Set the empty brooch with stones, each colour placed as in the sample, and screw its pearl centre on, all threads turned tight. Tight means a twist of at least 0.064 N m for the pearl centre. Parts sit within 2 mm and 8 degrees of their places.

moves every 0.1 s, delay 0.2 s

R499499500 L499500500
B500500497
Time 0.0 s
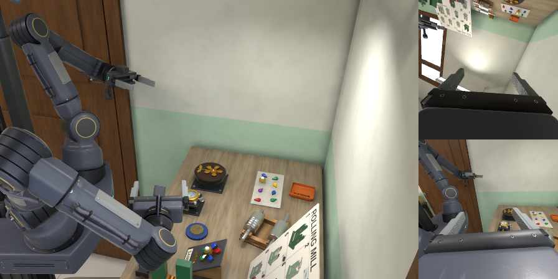C531 R470649442493507600600501507110e415594387 L442633563585507448549522584110e360580542

B500500489
B499499478
B499499466
R499500500 L499499500 B499499456
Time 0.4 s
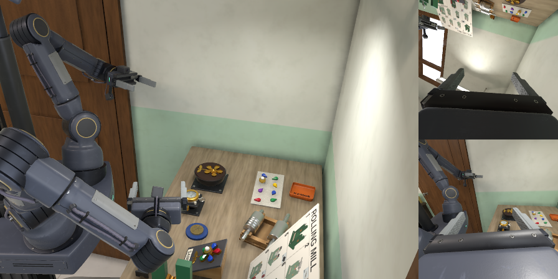C531 R468649439496507600600501504110e412594386 L445634561584507446552522583110e362580542

B499499446
B498498437
B498498430
B498498425
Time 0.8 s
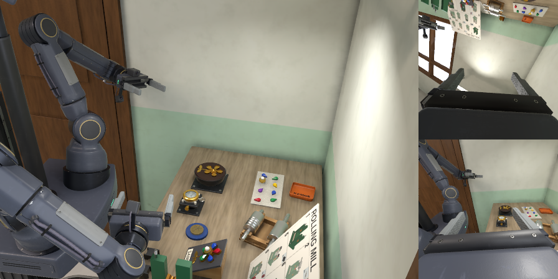C531 R460649425511507599599501489110e396594381 L455633549575507434563522574110e370580543

B498498420
B498498419
B498498419
B498498418
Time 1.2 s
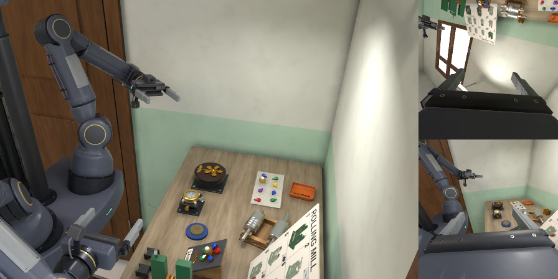C531 R443649407533507594594501467110e372594378 L466633529558507419578522558110e382580542

B498498421
B498498425
B498498430
B499498438
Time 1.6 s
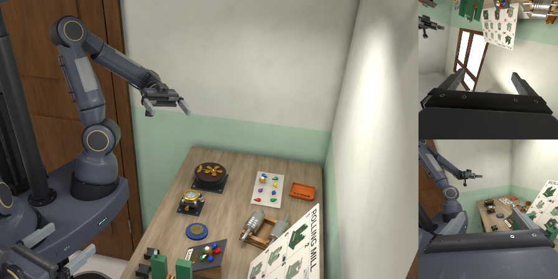C531 R423649392553507584584501446110e346594381 L473633506538507408590522539110e394580538

B499498445
B499499456
B499499466
B499499477
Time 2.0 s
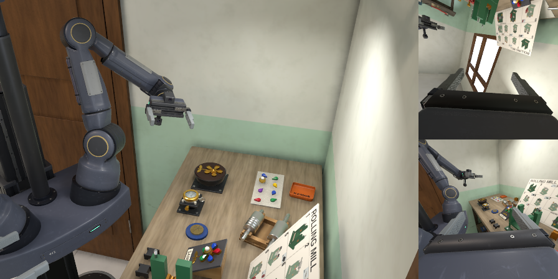C531 R407649385566507574575501433110e329594386 L474633489523507403595522524110e402580533

B500500489
hold
hold
hold
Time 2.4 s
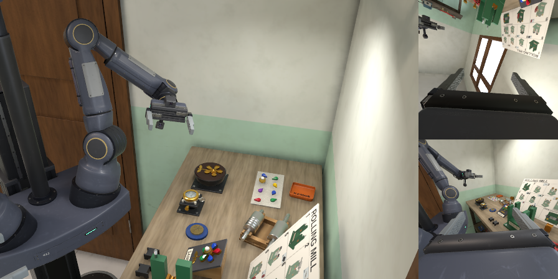C531 R402649383570507572572501430110e325594388 L474633484518507402596522520110e404580532

hold
L506503502502500498493
L514508505506500495471
L527516508512501491500
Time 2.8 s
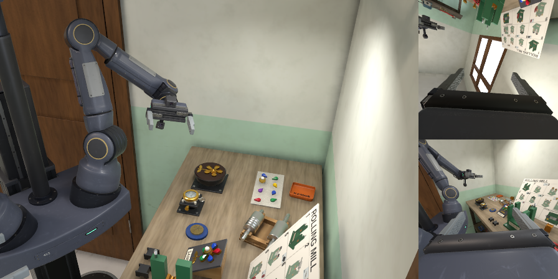C531 R402649383569507572572501430110e325594388 L475634485519508402596521520110e405580532

L537522511517501486460
L544526513522502482460
L546526514525504480460
L545525513527506479467
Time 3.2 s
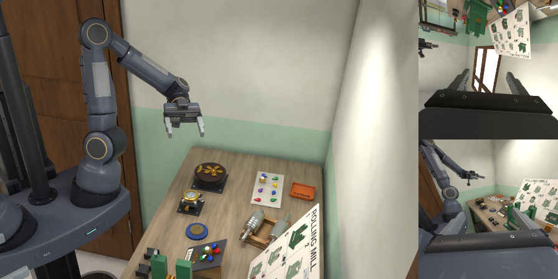C531 R402649383569507572572501430110e325594388 L489642488520526405598498520071e418578531

L541524512527508480468
L539523512528509480500
L538522512527510481500
L537521511527512483500
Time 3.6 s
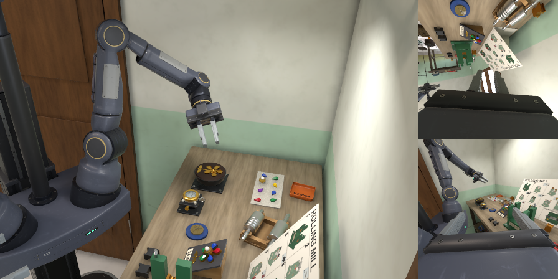C531 R402649383569507572572501430110e325594388 L507653493522554419593465501024e430578528

L537521511527513485500
L537521511527515486500
L537521511528516486500
L537521511528517488500
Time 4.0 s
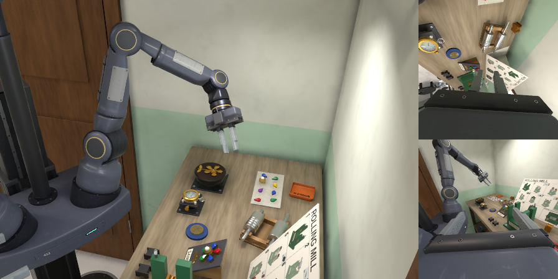C531 R402649383569507572572501430110e325594388 L523662498523577440580450467024e441580524

L537521511527518490500
L538523512527519492500
L539524512527519493500
L541526513527519495500
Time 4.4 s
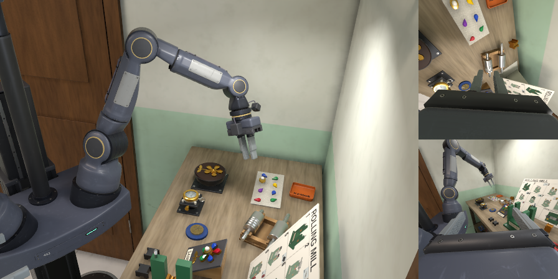C531 R402649383569507572572501430110e325594388 L539671502523592468559460429024e455584517

L542531513527520496500
L535537511524518498500
L526540508520515500500
L514532505513509500500
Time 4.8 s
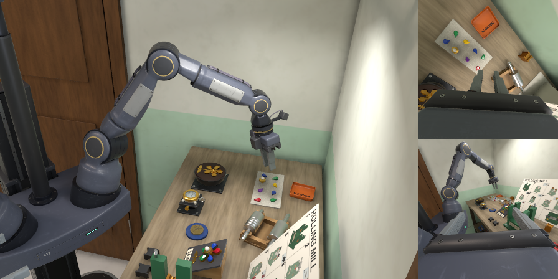C531 R403649383569507572572501430110e325594388 L556684506524597497533489406024e472593506

L505522503506504500500
L499510502
L498503501
hold
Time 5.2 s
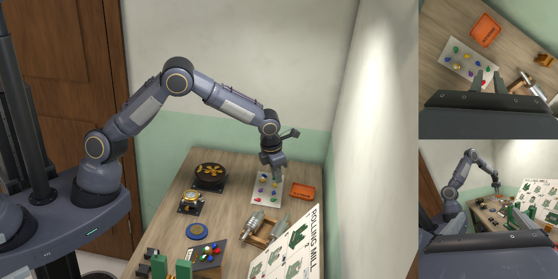C531 R402649384569507572572501430110e325594388 L560694507523597506525500403024e478599502

hold
hold
hold
L498498501
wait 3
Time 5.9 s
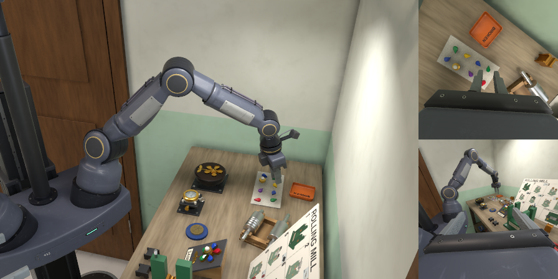C531 R402649384569507572572501430110e325594388 L560694507523597506525500403024e478599502

L500506500
L500515500
L500527499
L501533499
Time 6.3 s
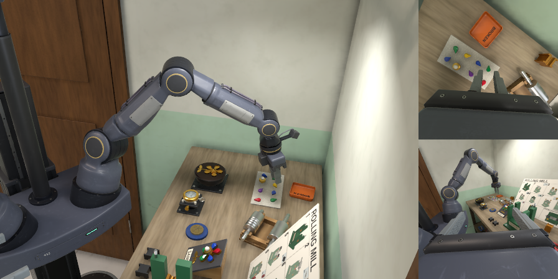C531 R402649384569507572572501430110e325594388 L560697507523597506525500403024e479600501

L501530500
L501521500500500499500
L500509500
hold
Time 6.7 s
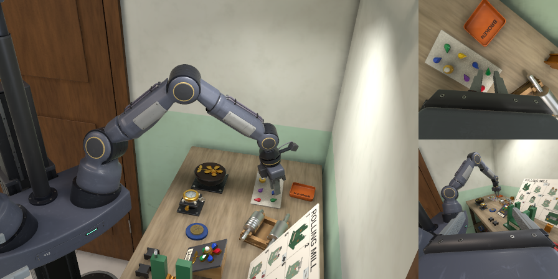C531 R403649383569507572572501430110e325594388 L561708507523597506525500403024e484606500

hold
L499502500
L499506500
L499511501
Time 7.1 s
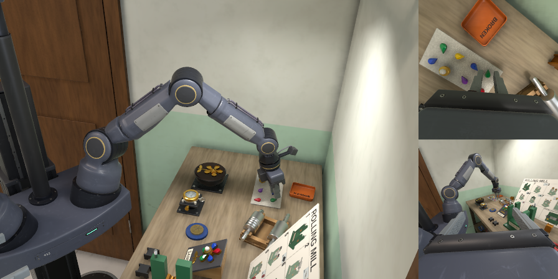C531 R402649384569507572572501430110e325594388 L561710507524597506525500403024e484606500

L500512501
L499511501
L499506500
L499502501
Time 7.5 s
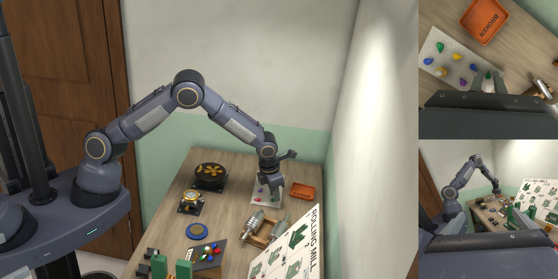C531 R402649384569507572572501430110e325594388 L561715507524597506525500403024e486609500

hold
hold
L499499500500500500488
hold
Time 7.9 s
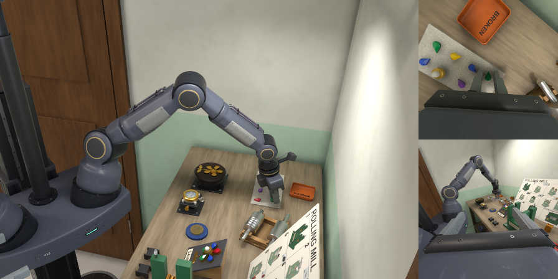C531 R402649384569507572572501430110e325594388 L561716507524597506525500403024e486609500

hold
hold
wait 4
L500494501
L499487501
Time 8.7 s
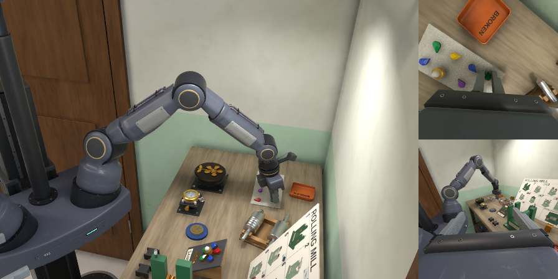C531 R402649384569507572572501430110e325594388 L561716507524597506525500403015e486609500

L497474501500500498500
L493464502500499495500
L483461506499499492500
L472465512499499489500
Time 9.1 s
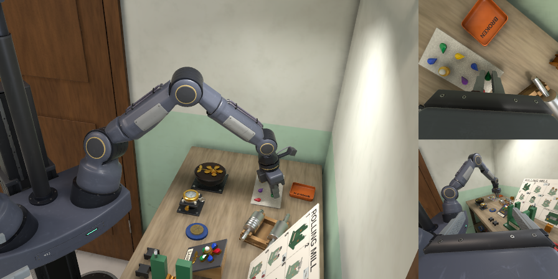C531 R403649384569507572572501430110e325594388 L560707507527596506526499403015e481603501

L462476517499498487500
L456487518499497487500
L454495519499498491500
L452498520499498496500
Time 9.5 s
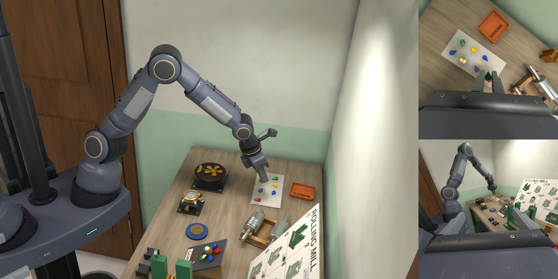C531 R402649384569507572572501430110e325594388 L546696513543590506528493404015e465589507

L451499521500497503500
L449499521500496508500
L448499521500496513500
L449499522500497515500
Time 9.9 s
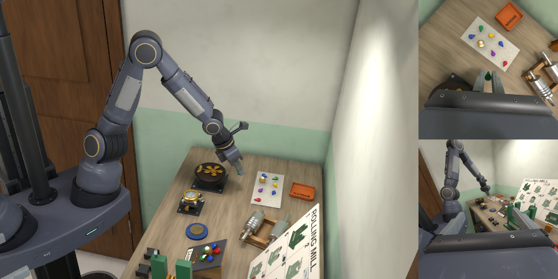C531 R402649383569507572572501430110e325594388 L526696522542590507532492405015e452582514

L453499521501497513500
L459500518501498510500
L470501513501498506500
L482502508500499503500
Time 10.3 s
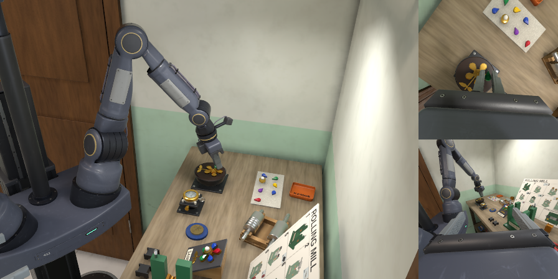C531 R402649383569507572572501430110e325594388 L506696530526596508536499407015e440580524

L491501504
hold
hold
hold
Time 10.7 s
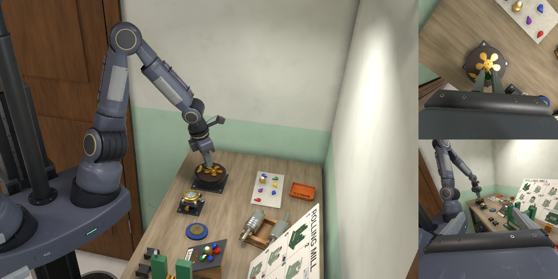C531 R402649383569507572572501430110e325594388 L501696532523597509537499407015e437580527

hold
hold
L500500501
hold
L500500501
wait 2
